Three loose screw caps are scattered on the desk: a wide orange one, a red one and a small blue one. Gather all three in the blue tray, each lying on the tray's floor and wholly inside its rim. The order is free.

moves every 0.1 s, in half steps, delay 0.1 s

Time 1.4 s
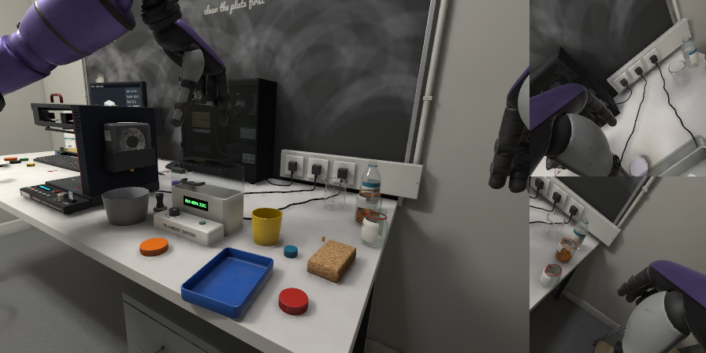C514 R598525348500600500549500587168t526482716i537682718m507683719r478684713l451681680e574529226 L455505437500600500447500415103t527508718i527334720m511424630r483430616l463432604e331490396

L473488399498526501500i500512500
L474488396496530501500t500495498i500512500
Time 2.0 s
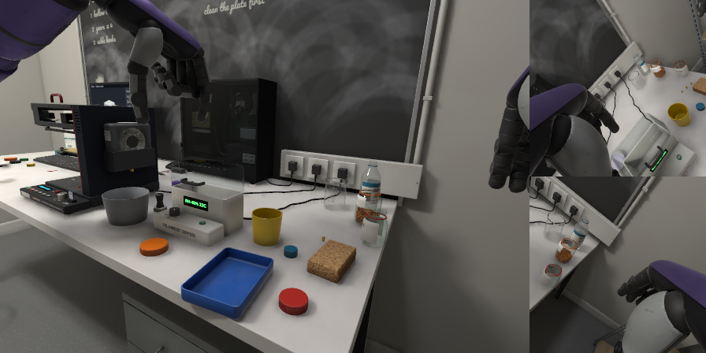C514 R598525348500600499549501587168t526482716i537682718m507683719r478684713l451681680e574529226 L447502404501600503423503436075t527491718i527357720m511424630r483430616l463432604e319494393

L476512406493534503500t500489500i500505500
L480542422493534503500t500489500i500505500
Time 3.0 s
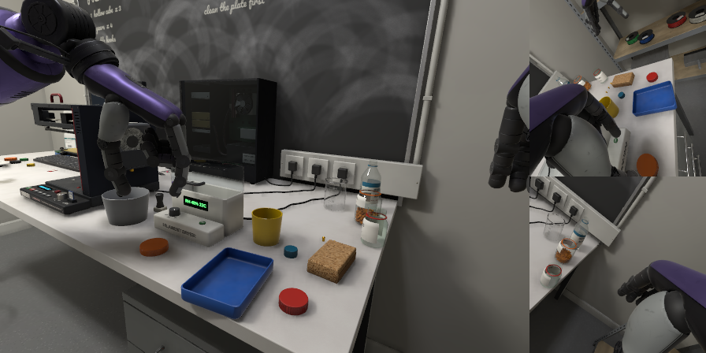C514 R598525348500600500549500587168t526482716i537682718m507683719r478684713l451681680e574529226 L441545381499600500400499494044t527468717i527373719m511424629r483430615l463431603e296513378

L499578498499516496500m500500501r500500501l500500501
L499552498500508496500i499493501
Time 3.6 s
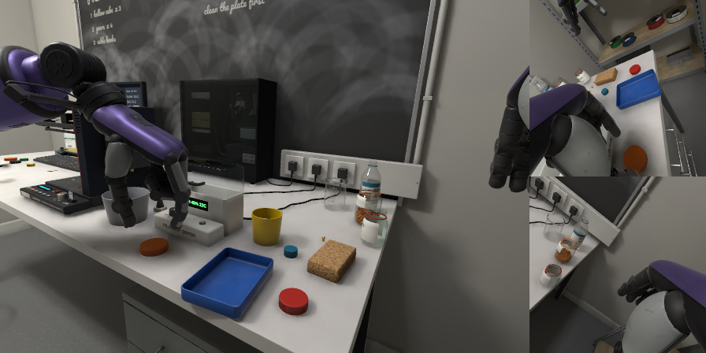C514 R598525348500600500549500587168t526482716i537682718m507683719r478684713l451681680e574529226 L441557381500600500400500503046t526468717i526368719m511424630r483430616l463432604e292517374

hold
hold
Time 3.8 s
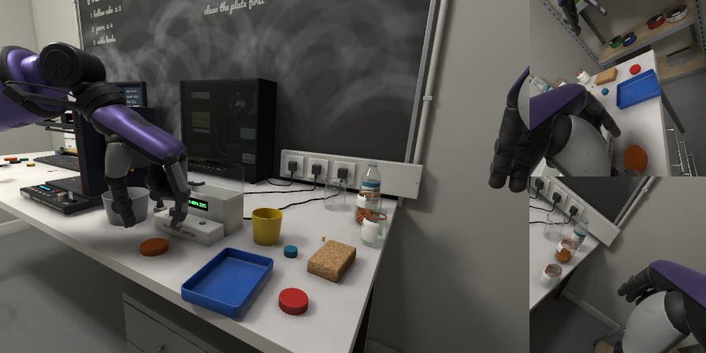C514 R598525348500600500549500587168t526482716i537682718m507683719r478684713l451681680e574529226 L441557381500600500400500503046t526468717i526368719m511424630r483430616l463432604e292517374

hold
L499496498
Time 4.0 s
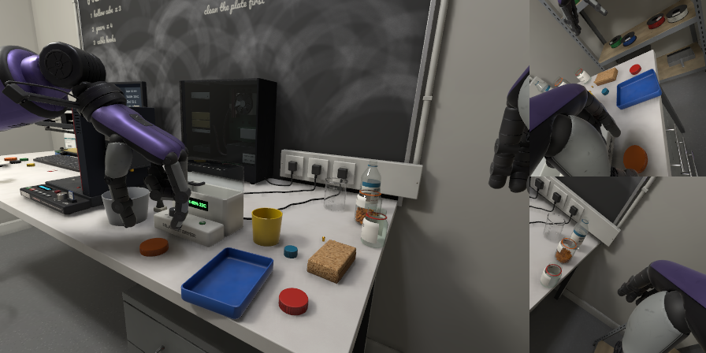C514 R598525348500600500549500587168t526482716i537682718m507683719r478684713l451681680e574529226 L441557381500600500400500503046t526468717i526368719m511424630r483430616l463432604e292517374

hold
hold
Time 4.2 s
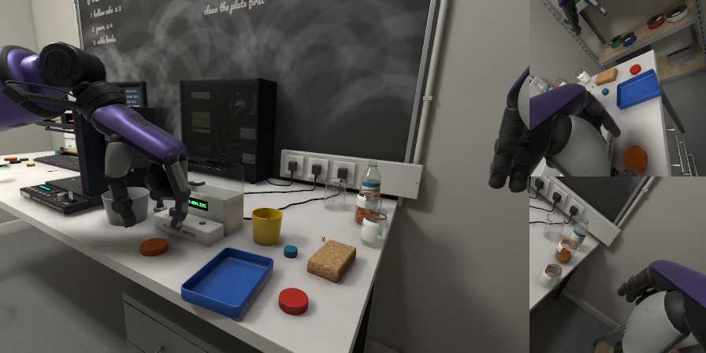C514 R598525348500600500549500587168t526482716i537682718m507683719r478684713l451681680e574529226 L441557381500600500400500503046t526468717i526368719m511424630r483430616l463432604e292517374

hold
L496514495
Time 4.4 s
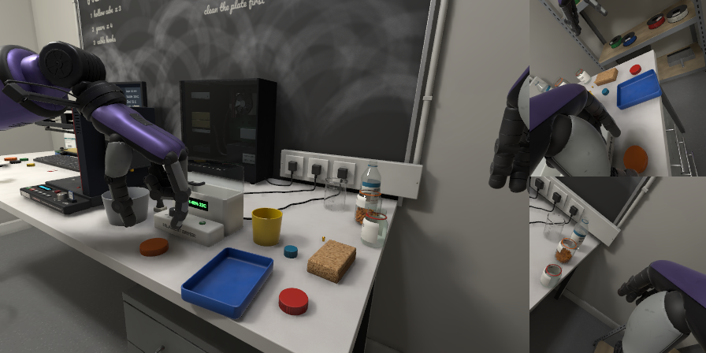C514 R598525348500600500549500587168t526482716i537682718m507683719r478684713l451681680e574529226 L441557381500600500400500503046t526468717i526368719m511424630r483430616l463432604e293517374

L493532494
L493544494
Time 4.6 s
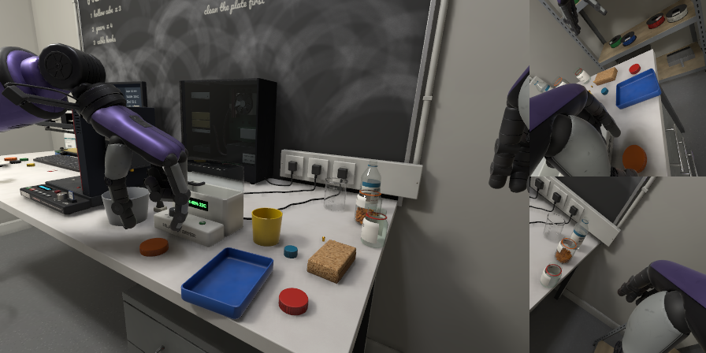C514 R598525348500600500549500587168t526482716i537682718m507683719r478684713l451681680e574529226 L440560381500600500400500503046t526468717i526368719m511424630r483430616l463432604e292518373

L497546497
L499534498
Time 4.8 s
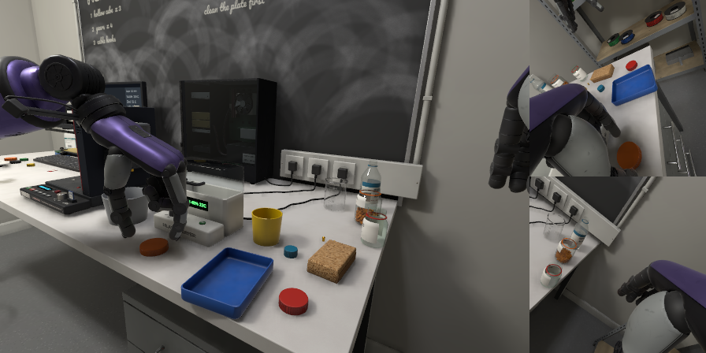C514 R598525348500600500549500587168t526482716i537682718m507683719r478684713l451681680e574529226 L440564381500600500400500503046t526468717i526368719m511424630r483430616l463432604e291519372

L499520498
L499508498
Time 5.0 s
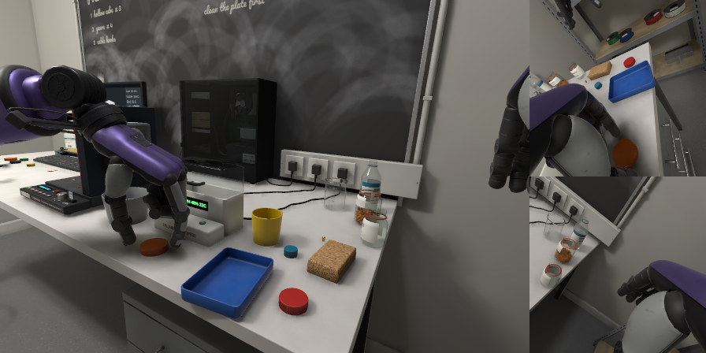C514 R598525348500600500549500587168t526482716i537682718m507683719r478684713l451681680e574529226 L440568381499600500400500503046t526468717i526368719m511424630r483430616l463432604e290520371

hold
hold
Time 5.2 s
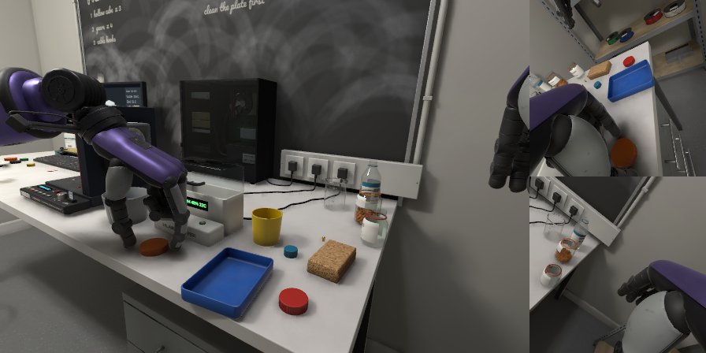C514 R598525348500600500549500587168t526482716i537682718m507683719r478684713l451681680e574529226 L440569381500600500400500503046t526468717i526368719m511424630r483430616l463432604e290521371

hold
L499502498
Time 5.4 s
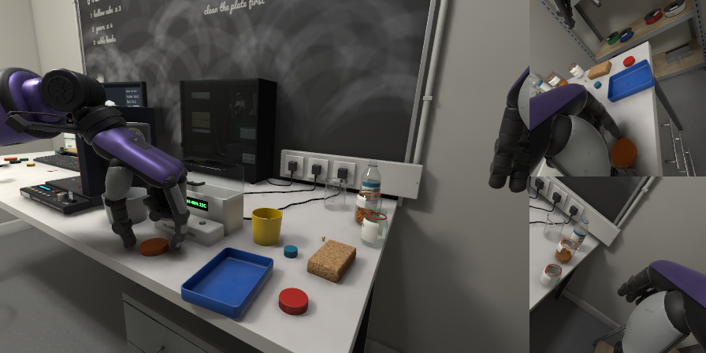C514 R598525348500600500549500587168t526482716i537682718m507683719r478684713l451681680e574529226 L440569381500600500400500503046t526468717i526368719m511424630r483430616l463432604e290521371

L499504498
L499504498
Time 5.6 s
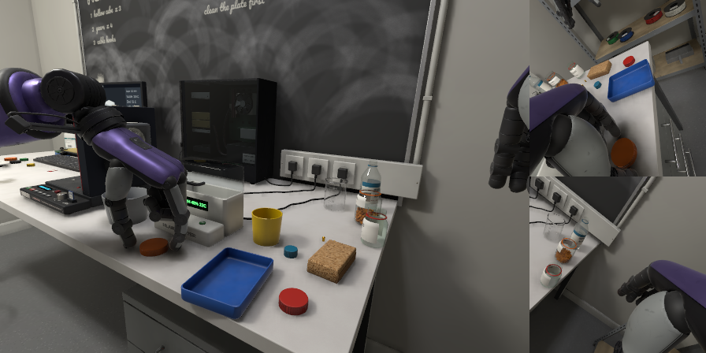C514 R598525348500600500549500587168t526482716i537682718m507683719r478684713l451681680e574529226 L440569381500600500400500503046t526468717i526368719m511424630r483430616l463432604e290521370

hold
hold
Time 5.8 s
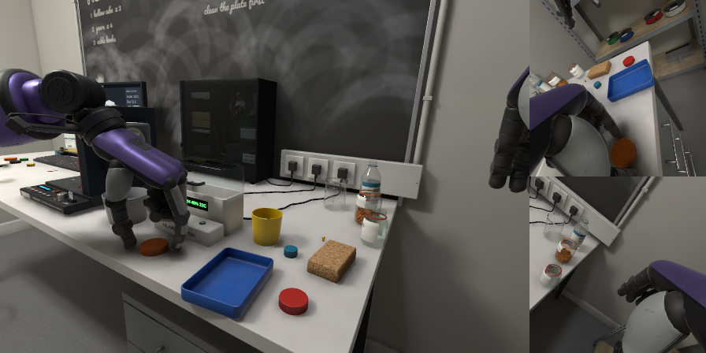C514 R598525348500600500549500587168t526482716i537682718m507683719r478684713l451681680e574529226 L440569381500600500400500503046t526468717i526368719m511424630r483430616l463432604e290521370

Lt501492500i500505500
hold
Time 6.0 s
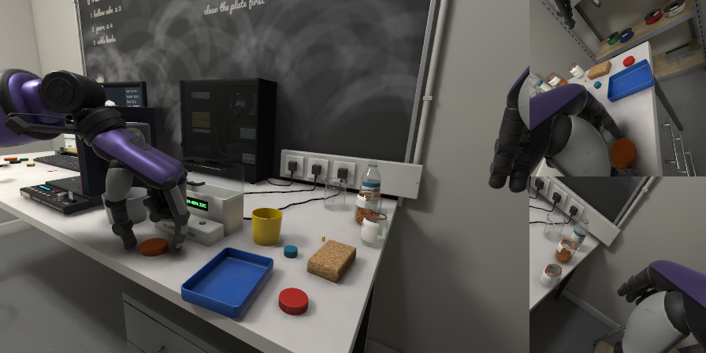C514 R598525348500600500549500587168t526482716i537682718m507683719r478684713l451681680e574529226 L440569381500600500400500503046t526468717i527368719m511424630r483430616l463432604e290521370

Lt500493500i500505500
Lt500495500i500505500
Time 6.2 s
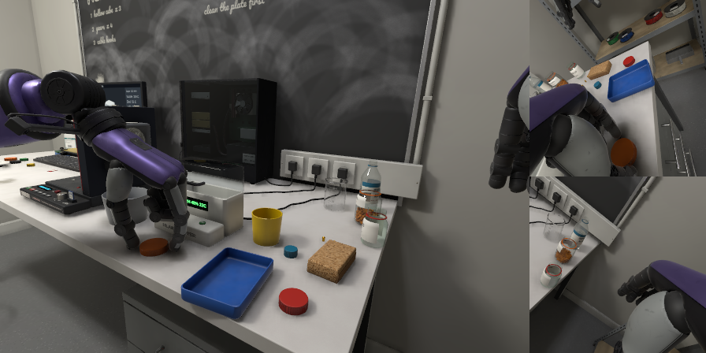C514 R598525348500600500549500587168t526482716i537682718m507683719r478684713l451681680e574529226 L440569381500600500400500503037t527461717i527371720m511424630r483430616l463432604e290521370

Lt500496500i500505500
Lt500495500i500506500
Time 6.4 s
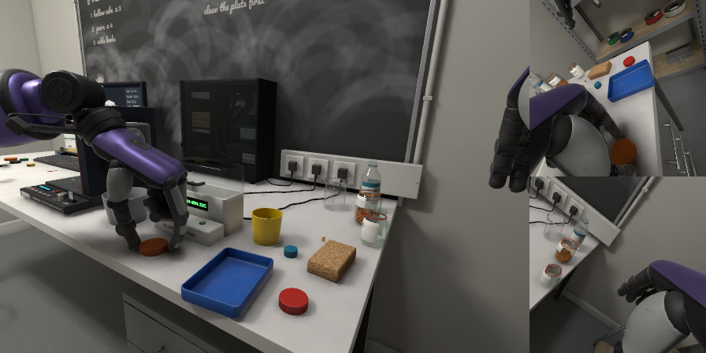C514 R598525348500600500549500587168t526482716i537682718m507683719r478684713l451681680e574529226 L440569381500600500400500503034t526459718i527372720m511424629r483430616l463432604e290521370

Lt500494500i500506500
Lt500494500i500506500
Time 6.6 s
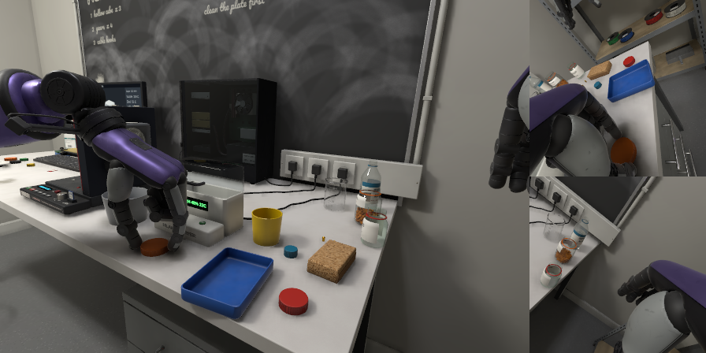C514 R598525348500600500549500587168t526482716i537682718m507683719r478684713l451681680e574529226 L441569381501600500400501503030t526455718i527374720m511424629r483430616l463432604e290521370

Lt500498500i500504499
Lt501494499i501508498m500500497r500500497l501500497
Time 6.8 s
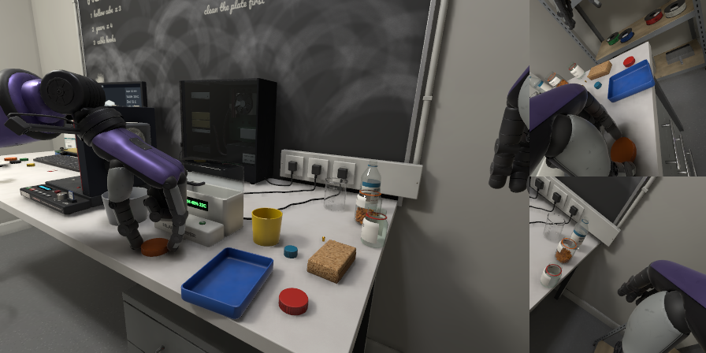C514 R598525348500600500549500587168t526482716i537682718m507683719r478684713l451681680e574529226 L441569381501600500400501503029t526454718i526375720m511424629r483430616l463432604e290521370

Lt501490497i501513497m500501494r500500495l501499495
Lt501488497i501514497r500500495
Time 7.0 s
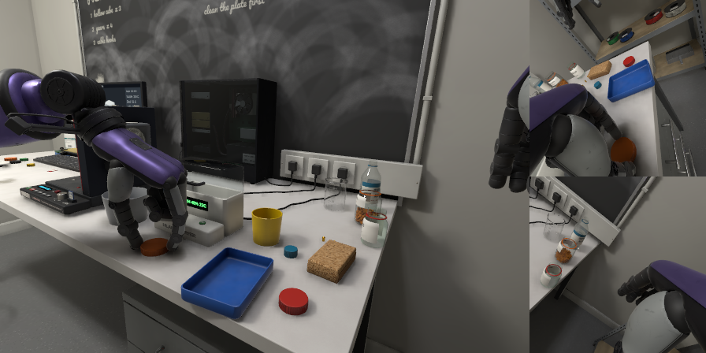C514 R598525348500600500549500587168t526482716i537682718m507683719r478684713l451681680e574529226 L440569381500600500400500503028t527454718i527376719m511424628r483430614l463431602e290521370

L497490499i501513498m500500494r500500495l501499496
L497472499m500500494r500499495l501499496
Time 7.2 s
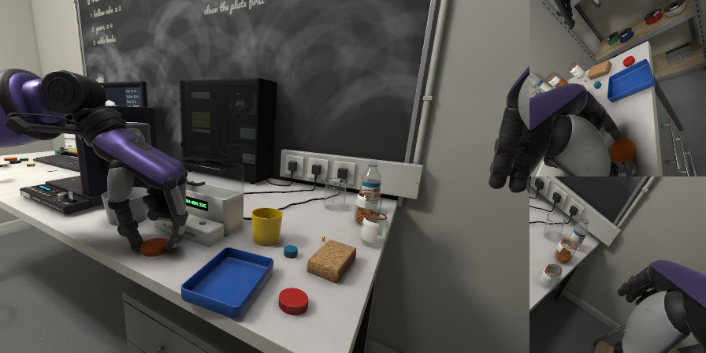C514 R598525348500600500549500587168t526482716i537682718m507683719r478684713l451681680e574529226 L440569381500600500400500503027t527454717i526376719m511425623r483430610l463430599e290521370

L509450494500494500500m500500495r500499495l501499496
L526432483500482500500m500500495r500499495l500499496
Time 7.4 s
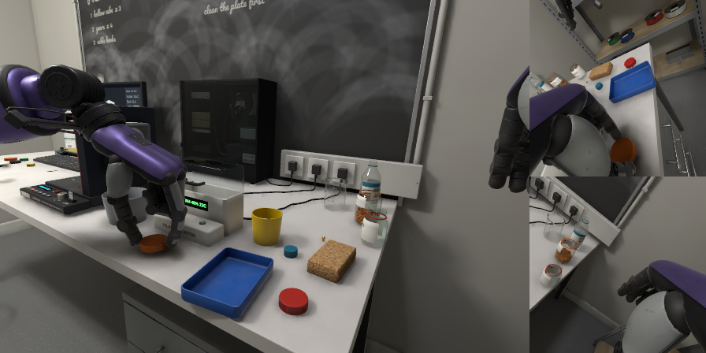C514 R598525348500600500549500587168t526482716i537682718m507683719r478684713l451681680e574529226 L441564380501600500400501501027t527454717i526376719m511425619r483429606l463429596e291520372

L549438472501470502500m500500495r499499495l500499496
L573458461501462502500m500500495r499499495l500499496
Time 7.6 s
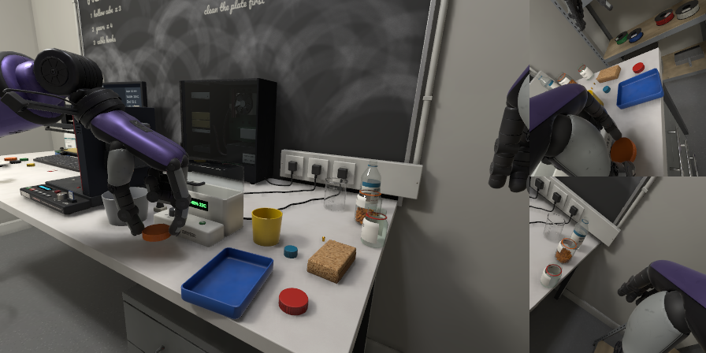C514 R598525348500600500550500587168t526482716i537682718m507683719r478684713l451681680e574529226 L444558379501600500400501493027t527454717i526377719m511424616r483429604l463429594e293520372

L587482453501458502500m500499496r499499496l500499496
L590492451503458501500m500498497r500498497l500499497
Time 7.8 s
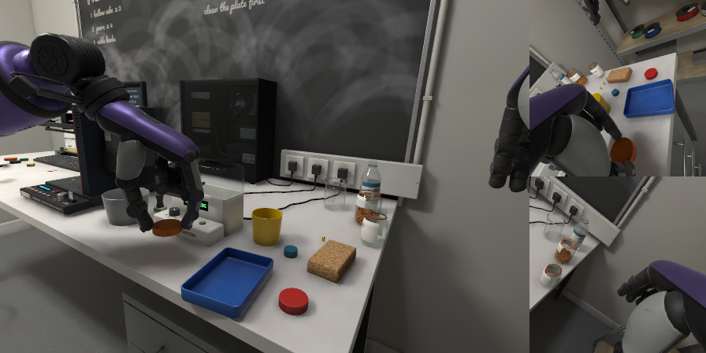C514 R598525348500600500550500587168t526482716i537682718m507683719r478684713l451681680e574529226 L452555375500600499403500477027t527454717i526377719m511424613r483428601l462428591e302523373

L592496451503458501500
L592498451503456501500m500498498r500497498l500499499
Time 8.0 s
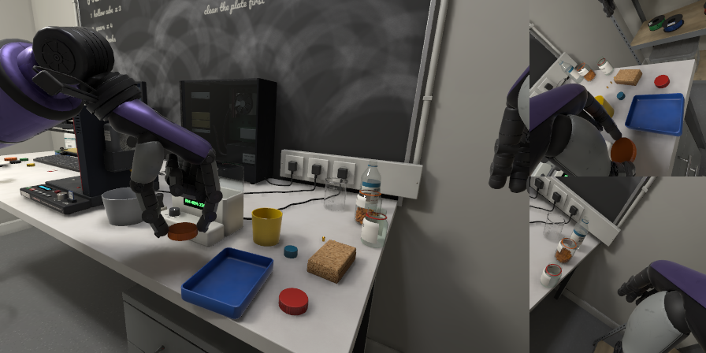C514 R598525348500600500550500587168t526482716i537682718m507683719r478684713l451681680e574529226 L462555370500600499408499461028t527454717i526377719m511423611r483427599l462427589e316528372

L590504450503458501500
L584512452504464500500
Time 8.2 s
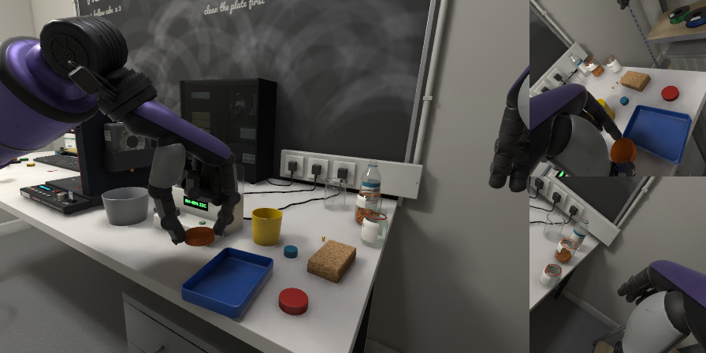C514 R598525348500600500550500587168t526482716i537682718m507683719r478684713l451681680e574529226 L474555364500600498419499442029t527454717i526376719m511421610r483425598l461427589e339535367

L566520461504472499500
L540526476504482499500
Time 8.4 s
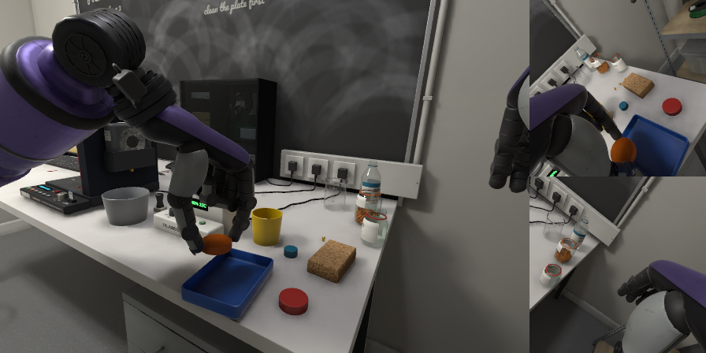C514 R598525348500600500550500587168t526482716i537682718m507683719r478684713l451681680e574529226 L480557361500600499425499434029t527454717i526376719m511421609r483425598l461427589e346537365

L517524489504490499500
hold
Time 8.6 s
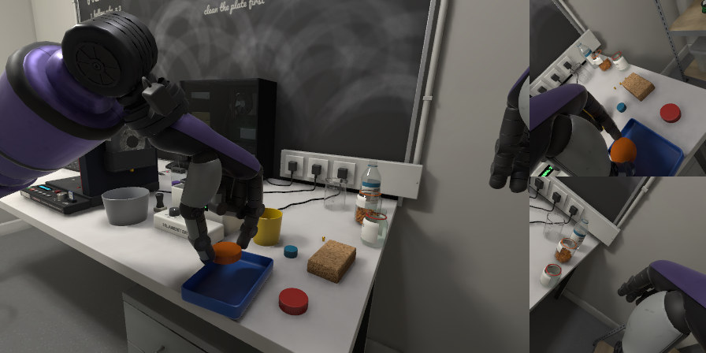C514 R598525348500600500550500587168t526482716i537682718m507683719r478684713l451681680e574529226 L484560359499600500429499429029t527454717i526376719m511421609r483425598l461427589e353539362

L500502496
hold
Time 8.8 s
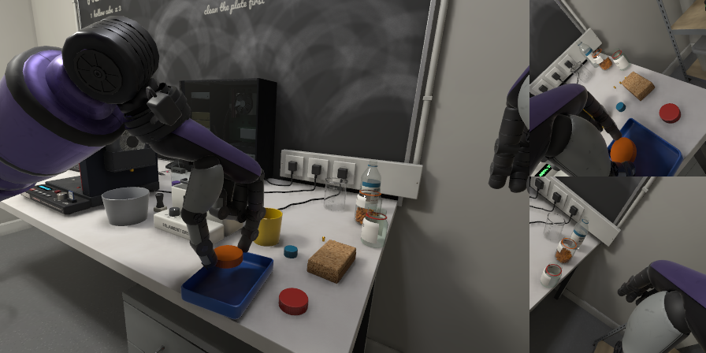C514 R598525348500600500550500587168t526482716i537682718m507683719r478684713l451681680e574529226 L484560359500600500430500429029t527454717i526377719m511421609r483425598l461427589e353539360

hold
hold
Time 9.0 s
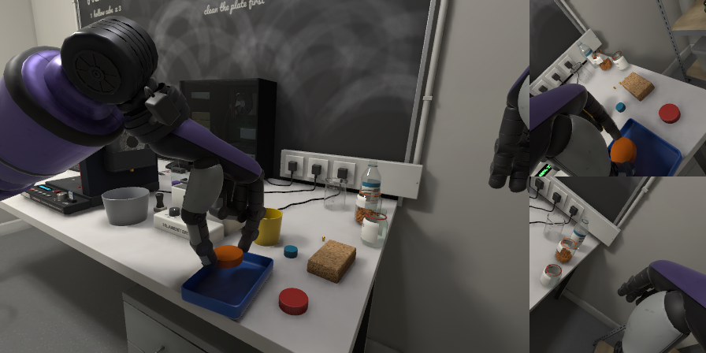C514 R598525348500600500549500587168t526482716i537682718m507683719r478684713l451681680e574529226 L484561359500600500430500429029t527454717i526377719m511421609r483425598l461427589e353540360

L499504498
L500512500
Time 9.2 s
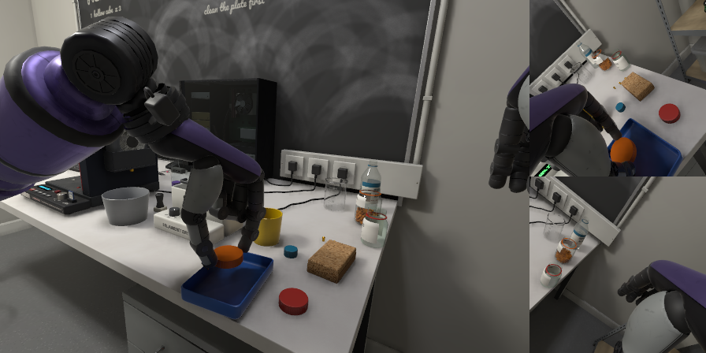C514 R598525348500600500549500587168t526482716i537682718m507683719r478684713l451681680e574529226 L484561359500600500429500429029t527454717i526377719m511421609r483425598l461427589e353540360

L500520500
L499524498
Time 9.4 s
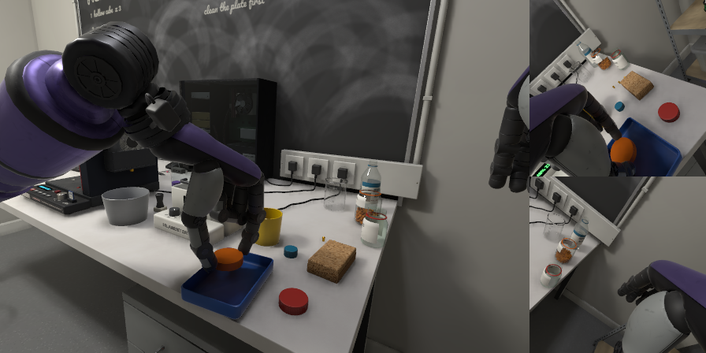C514 R598525348500600500549500587168t526482716i537682718m507683719r478684713l451681680e574529226 L484563359500600500429500429029t527454717i526376719m511421609r483425598l461427589e352540360

L499522496
L499518496e492500501
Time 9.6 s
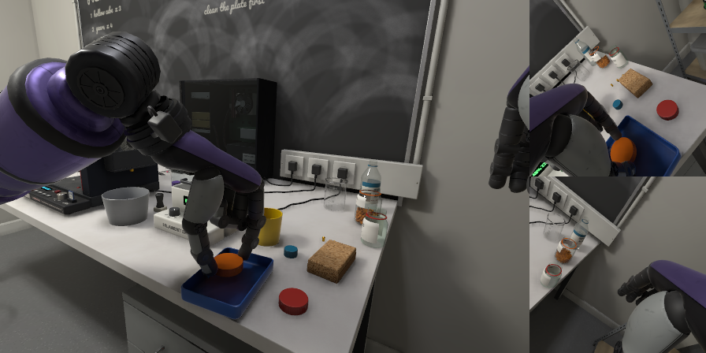C514 R598525348500600500549500587168t526482716i537682718m507683719r478684713l451681680e574529226 L484566359500600500429500429029t527454717i526377719m511421609r483425598l461427589e351541359

L501512497
L499508498
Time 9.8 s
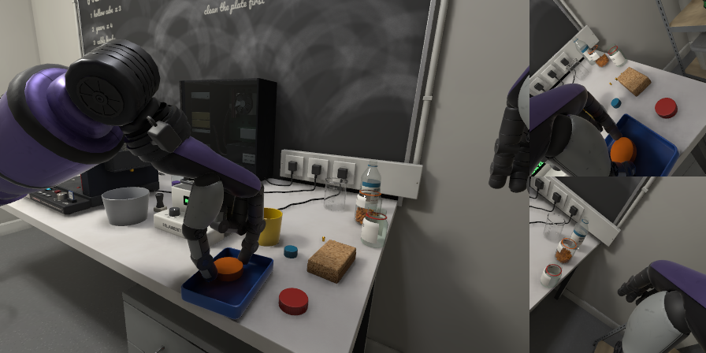C514 R598525348500600500549500587168t526482716i537682718m507683719r478684713l451681680e574529226 L484568359500600500429500429029t527454717i526377719m511421609r483425598l461427589e350541359

hold
L499500498
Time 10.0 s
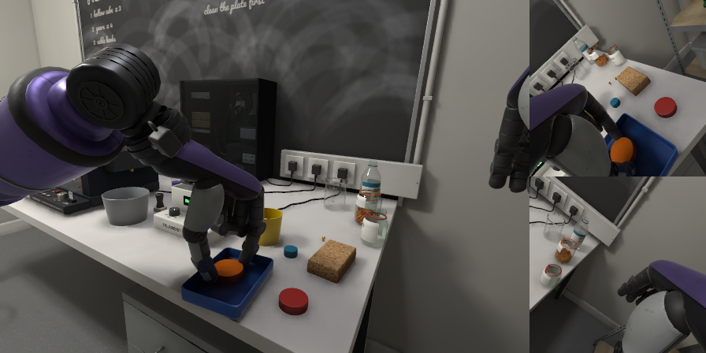C514 R598525348500600500549500587168t526482716i537682718m507683719r478684713l451681680e574529226 L484568359500600500429500429029t527454717i526377719m511421609r483425598l461427589e350541359

L499500498
hold
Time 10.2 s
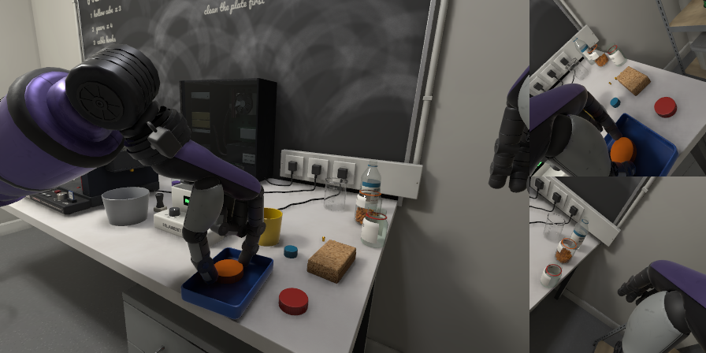C514 R598525348500600500549500587168t526482716i537682718m507683719r478684713l451681680e574529226 L484568359500600500429500429029t527454717i526377719m511421609r483425598l461427589e350541359

Lt500491498i501509498
Lt500497500i500503500
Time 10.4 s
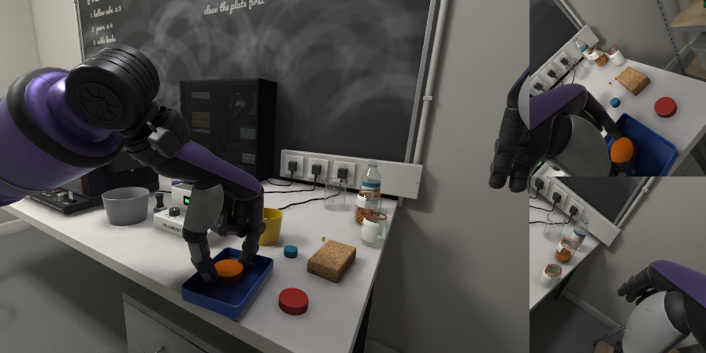C514 R598525348500600500549500587168t526482716i537682718m507683719r478684713l451681680e574529226 L484568359500600500429500429029t527454717i526376719m511421609r483425598l461427589e350542359

Lt500501500i500499500
Lt500502500i500498500
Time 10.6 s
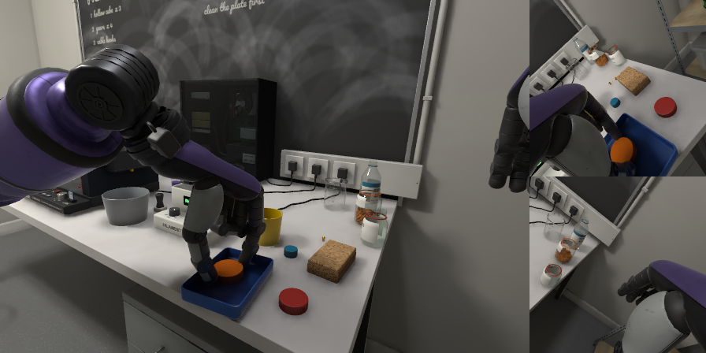C514 R598525348500600500549500587168t526482716i537682718m507683719r478684713l451681680e574529226 L484568359500600500429501429030t526455718i526376720m511421609r483425598l461427589e350542359

Lt500503500i500497500
Lt500504500i500496500
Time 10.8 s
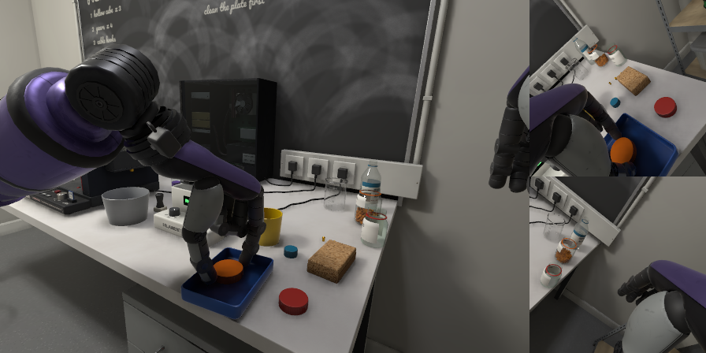C514 R598525348500600500549500587168t526482716i537682718m507683719r478684713l451681680e574529226 L484568359500600500429500429032t526456717i526375719m511421609r483425598l461427589e350542359

Li500496500
Lt500503500
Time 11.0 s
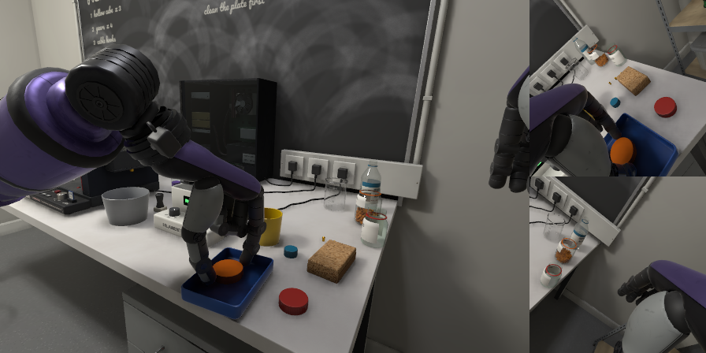C514 R598525348500600500549500587168t526482716i537682718m507683719r478684713l451681680e574529226 L484568359500600500429500429035t526458718i526372719m511421609r483425598l461427589e350542359

Li500498500
Lr501500500l499500500
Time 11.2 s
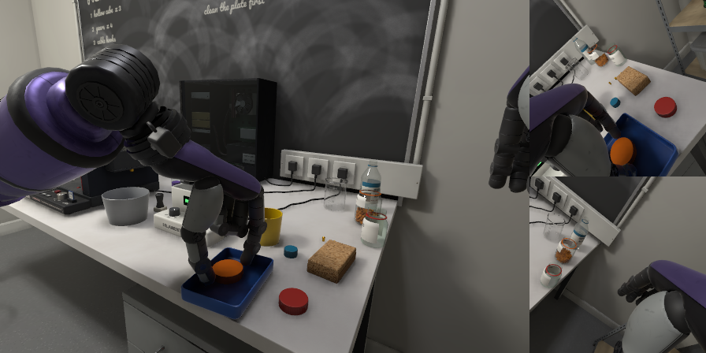C514 R598525348500600500549500587168t526482716i537682718m507683719r478684713l451681680e574529226 L484568359500600500429500429037t526460717i526371719m511421609r483425598l461427589e350542359

L499496498
L499476498
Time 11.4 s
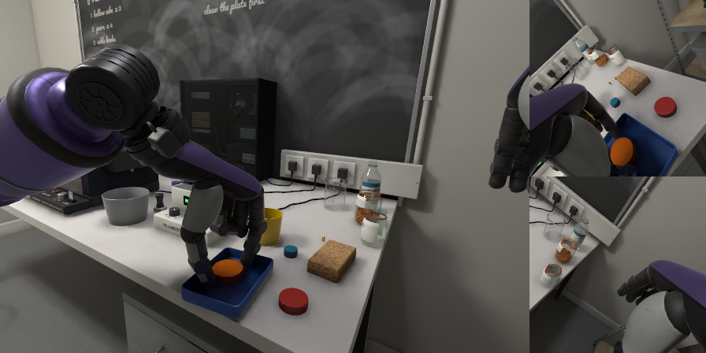C514 R598525348500600500549500587168t526482716i537682718m507683719r478684713l451681680e574529226 L484568359500600500429500429038t526460718i526371719m511421609r483425598l460427589e350542359

L503452497500502500500t500502500i500501500m500501504r500501503l501501502
L526436483500508500500i500503500m500501510r499501506l502503508
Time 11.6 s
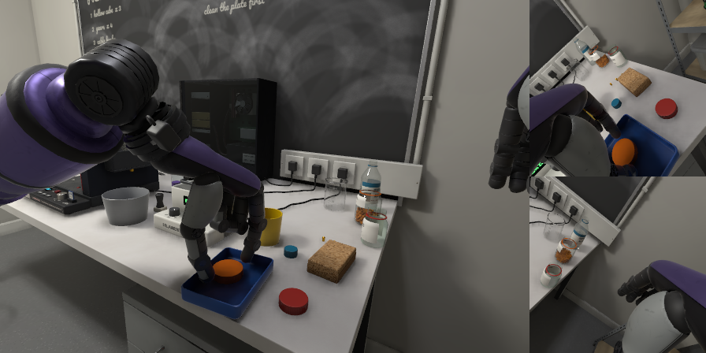C514 R598525348500600500549500587168t526482716i537682718m507683719r478684713l451681680e574529226 L484565359501600500429501429038t526461718i526370719m511421610r484425598l460427589e350541359

L554436468501514502500t500502500m500501510r499502506l502502505e571462521
L579458454501520502500m500500511r499503511l502503508e579442536
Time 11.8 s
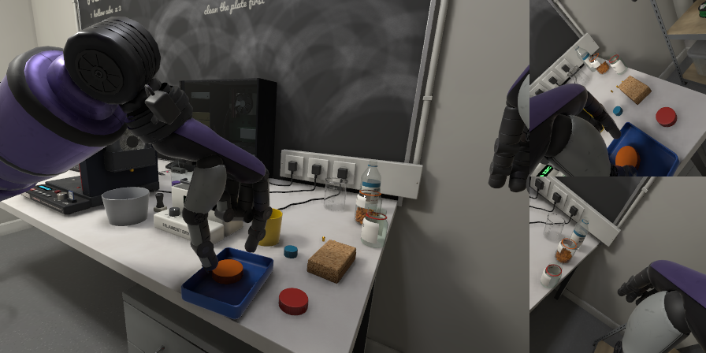C514 R598525348500600500550500587168t526482716i537682718m507683719r478684713l451681680e574529226 L490557356501600500426501433038t526462718i526373719m511423619r483427604l461429595e358537362

L591480447501522502500m500501509l500500505e577448526
L589502448500522500500m500500504r500501508l500499505e568472499
